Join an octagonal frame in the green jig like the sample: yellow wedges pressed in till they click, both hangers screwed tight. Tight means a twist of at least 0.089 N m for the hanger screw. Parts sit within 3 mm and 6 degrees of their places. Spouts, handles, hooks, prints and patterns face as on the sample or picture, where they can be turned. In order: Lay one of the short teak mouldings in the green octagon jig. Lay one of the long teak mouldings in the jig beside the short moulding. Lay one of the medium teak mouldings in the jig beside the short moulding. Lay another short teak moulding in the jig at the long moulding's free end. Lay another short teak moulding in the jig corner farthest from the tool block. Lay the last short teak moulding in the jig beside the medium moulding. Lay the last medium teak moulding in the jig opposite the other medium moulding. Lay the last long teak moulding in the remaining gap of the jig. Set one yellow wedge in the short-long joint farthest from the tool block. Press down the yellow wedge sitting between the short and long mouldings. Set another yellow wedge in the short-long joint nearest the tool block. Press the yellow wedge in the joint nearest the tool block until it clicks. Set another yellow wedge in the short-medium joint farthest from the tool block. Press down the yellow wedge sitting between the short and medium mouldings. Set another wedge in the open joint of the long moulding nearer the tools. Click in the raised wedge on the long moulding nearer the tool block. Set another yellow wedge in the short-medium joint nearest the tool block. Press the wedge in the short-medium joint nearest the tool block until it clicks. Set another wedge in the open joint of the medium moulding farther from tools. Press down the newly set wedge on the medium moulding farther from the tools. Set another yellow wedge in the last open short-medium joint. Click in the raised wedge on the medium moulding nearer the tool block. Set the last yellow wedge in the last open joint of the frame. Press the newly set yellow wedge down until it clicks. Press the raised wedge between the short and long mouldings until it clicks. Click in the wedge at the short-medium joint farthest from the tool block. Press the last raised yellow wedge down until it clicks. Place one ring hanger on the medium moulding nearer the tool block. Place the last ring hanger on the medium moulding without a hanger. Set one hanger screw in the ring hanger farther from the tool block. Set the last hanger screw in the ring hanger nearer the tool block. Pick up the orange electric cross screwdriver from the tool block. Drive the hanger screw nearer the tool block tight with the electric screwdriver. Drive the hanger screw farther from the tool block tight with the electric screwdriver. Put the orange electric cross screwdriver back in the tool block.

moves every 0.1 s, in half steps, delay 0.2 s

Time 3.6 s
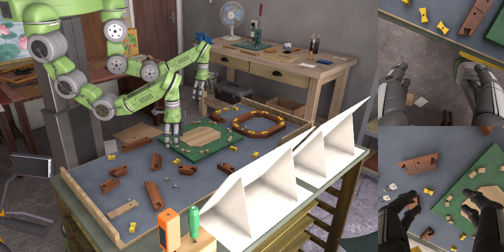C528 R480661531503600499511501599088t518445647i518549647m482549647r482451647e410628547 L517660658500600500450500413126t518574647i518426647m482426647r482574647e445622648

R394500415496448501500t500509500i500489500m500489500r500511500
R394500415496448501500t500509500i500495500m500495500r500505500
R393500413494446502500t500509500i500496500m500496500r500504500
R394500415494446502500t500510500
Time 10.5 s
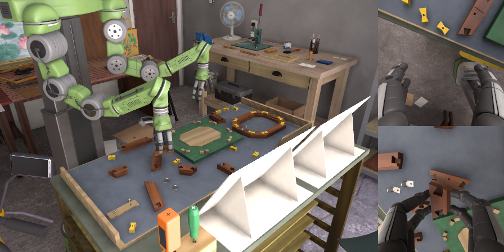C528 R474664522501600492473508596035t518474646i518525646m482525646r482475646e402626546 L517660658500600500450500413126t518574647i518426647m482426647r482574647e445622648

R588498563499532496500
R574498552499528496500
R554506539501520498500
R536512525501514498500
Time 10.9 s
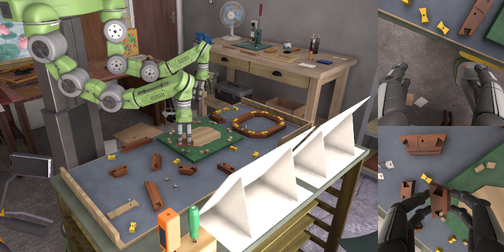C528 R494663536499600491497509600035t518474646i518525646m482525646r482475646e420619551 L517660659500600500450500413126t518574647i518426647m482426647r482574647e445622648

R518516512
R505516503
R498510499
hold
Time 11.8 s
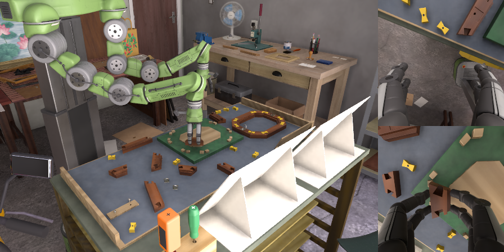C528 R503667543499600491508509599035t518474646i518525646m482525646r482475646e427614553 L517660658500600500450500413126t518574647i518426647m482426647r482574647e444622648

hold
hold
R496498499
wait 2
R497504497500504500500
R501512496
R501518496
R498520499
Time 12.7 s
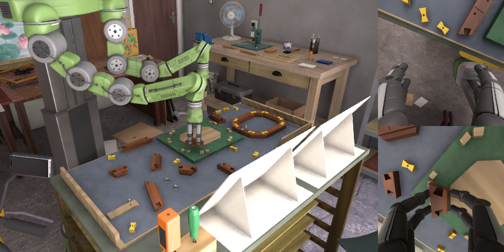C528 R503668542499600491510509599035t518474646i518525646m482525646r482475646e427614553 L517660658500600500450500413126t518574647i518426647m482426647r482574647e445622648

R496518499
R496514499
R495508497
R497506497499500498500
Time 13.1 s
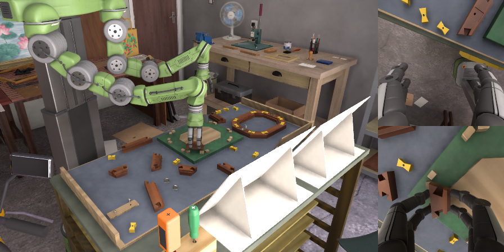C528 R504672542499600491510509599035t518474646i518525646m482525646r482475646e427614553 L517660658500600500450500413126t518574647i518426647m482426647r482574647e444622648

R498506499
R496506499
hold
hold
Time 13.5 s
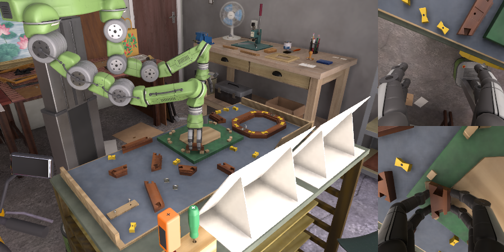C528 R504674542499600491510509599035t518474646i518525646m482525646r482475646e427615553 L517660659500600500450500413126t518574647i518426647m482426647r482574647e444622648

hold
R498500499t500506499i500490498m500490498r500510498 L495500491500508500500t500494500i500506500m500506500r500494500
Rt500499500i500499500m500499500r500501500 L493500481500518500500t500489500i500511500m500511500r500489500
R496500499i500501500m500501500r500499500 L490500463500536500500t500488500i500512500m500512500r500488500
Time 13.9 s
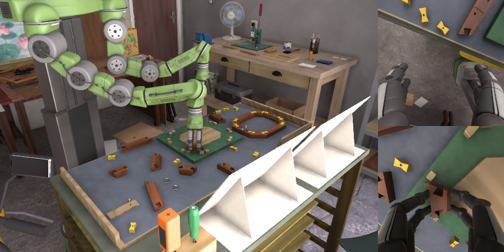C528 R504675542499600491510509599035t518474646i518525646m482525646r482475646e427615553 L517660658500600500450500414126t518574647i518426647m482426647r482574647e445622648

Rt500499500i500502500m500502500r500498500 L486500448500554500500t500490500i500511500m500511500r500489500
Rt500498500i500502500m500502500r500498500 L480498429500574500500t500493500i500511500m500511500r500489500
R496498499t500498500i500503500m500503500r500498500 L475498416500588500500t500495500i500511500m500511500r500489500
R496488499t500495500i500507500m500506500r500495500 L471498408500598500500t500495500i500511500m500511500r500489500
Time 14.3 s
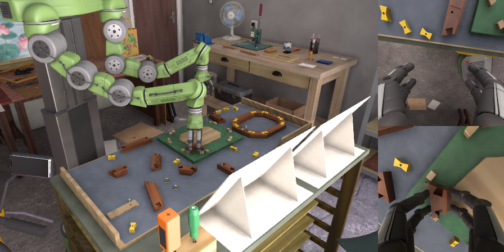C528 R504675542499600491510509599038t518472646i518527646m482527646r482472646e427615553 L515661650499600500427500432104t518560647i518440647m482440647r482560647e443622646

R496472499500502500500i500508500m500507500 L468498407498602501500t500494500i500511500m500511500r500489500
R493448496500504500500i500505500m500505500e503492497 L464498408498604501500t500493500i500511500m500511500r500489500e473482476
R487432489500508500500i500501500m500502500e500490494 L461498411498604501500t500492500i500511500m500511500r500489500
R471438477501516498500 L458498414498604501500t500491500i500511500m500511500r500489500
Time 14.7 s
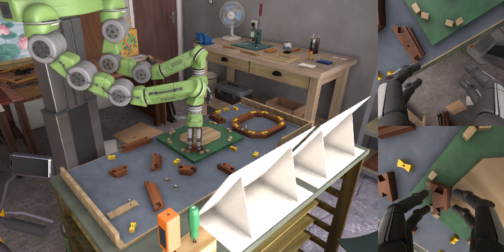C528 R504671542499600491511509599049t518468646i518533646m482533646r482468646e427615553 L510661632500600500400500495084t518553647i518453647m482453647r482547647e437621640

R456454462501526498500m500499500 L456498415498604501500t500491500i500505500m500505500r500495500
R435476445503540497500 L452498416500604500500t500491500i500505500m500505500r500495500
R423488430503552497500 L451498418500604500500t500491500
R409500419503560497500 L448498423498604501500t500497500i500508499m500508499r500492499
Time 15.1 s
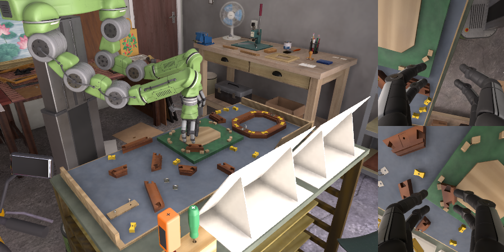C528 R498660536500600492524508597050t518467646i518533646m482533646r482468646e424616551 L501661614500600500423500564063t518543647i518463647m482463647r482537647e431617636

R403500412503564497500 L444498424498606501500t500485497i500524494m500524494r500476494e482512488
R399500412503568497500 L441498427498606501500t500498500i500502500m500502500r500498500
R399500412504568499500 L439498430500604500500t500499500i500494501m500494501r500506501
R399500412506566498500 L436500433500604500500
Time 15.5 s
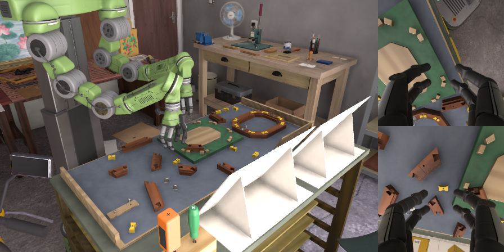C528 R480659520501600494562504578050t518467646i518533646m482533646r482467646e412624544 L491661598500600500487500599038t518531646i518477645m482477645r482523645e425617634

R401500411504566499500 L434500435500604500500e485514490
R404500416504564499500 L431498438499604502500
R410500421504562501500e471498485 L429498439499604502500e487512491
R423500432502552501500 L426500442498604501500
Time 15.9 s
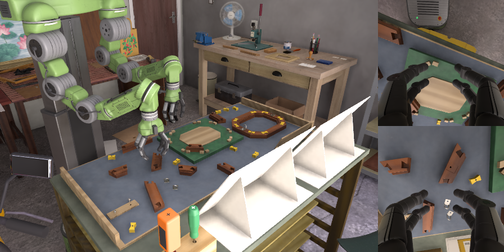C528 R460659502501600497591500542050t518467646i518533646m482533646r482467646e398626538 L478661584501600501558499582051t518534647i518466647m482466647r482533647e421617632

R437500445502542501500 L424500444498604501500
R454500463501528502500 L421500447500606500500e485504492
R471498479501518502500 L418498450500604500500e487508491
R487502491 L416500452500604500500e487508491
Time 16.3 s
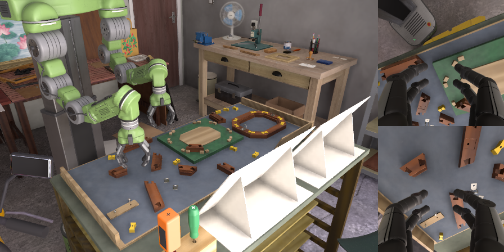C528 R445660489501600500600499508050t518467646i518533646m482533646r482467646e389626534 L463661572500600500598500521052t518534647i518466647m482466647r482534647e417618631

R496506499500504500500 L416502457499602502500e487502491
L422516463499592502500
L434526470499576502500
L449540479500558500500
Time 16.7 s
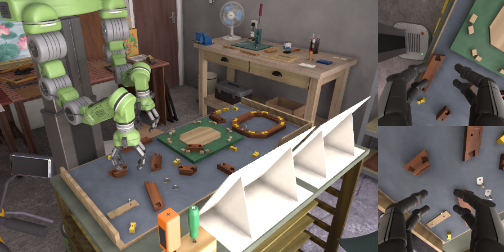C528 R443661487500600500600500502050t518467646i518533646m482533646r482467646e388626533 L446661562500600500587500451052t518534647i518466647m482466647r482534647e414620629

L463548485500540500500e492514502
L479542493498522501500
L491526498
L499512502
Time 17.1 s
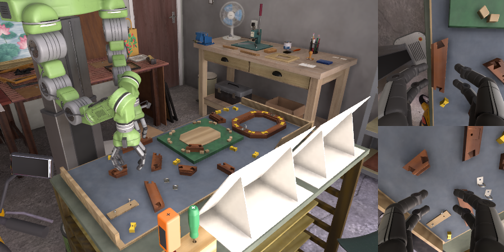C528 R443661487500600500600500502050t518467646i518533646m482533646r482467646e388626533 L436670558501600501562500422052t518534647i518466647m482466647r482534647e412622629

hold
hold
hold
hold
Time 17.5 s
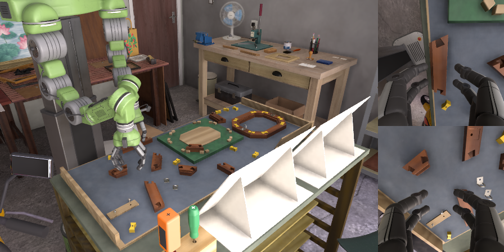C528 R443661487500600500600500502050t518467646i518533646m482533646r482467646e388626533 L436672558500600500561500421052t518534647i518466647m482466647r482534647e412623630

hold
R501498504 L497498503
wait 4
R499500502
hold
hold
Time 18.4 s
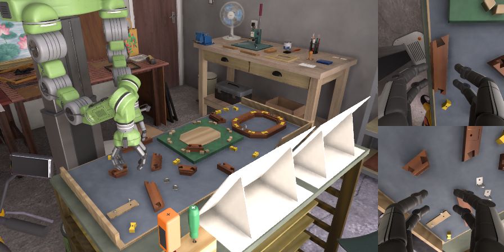C528 R443661487500600500600500502050t518467646i518533646m482533646r482467646e388626533 L436672558500600500562500421052t518534647i518466647m482466647r482534647e412623630

hold
L499506504
L498514507
L496518507500498500500
L497516505
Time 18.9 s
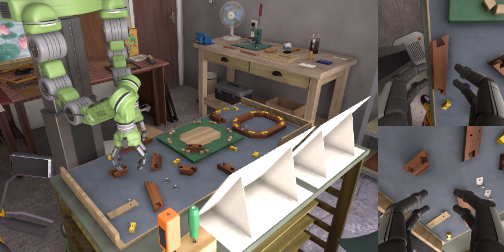C528 R443661487500600500600500502050t518467646i518533646m482533646r482467646e388626533 L436673558500600500562500421052t518534647i518466647m482466647r482534647e412624630

L499516504
L499516502
L499516502
L499514502
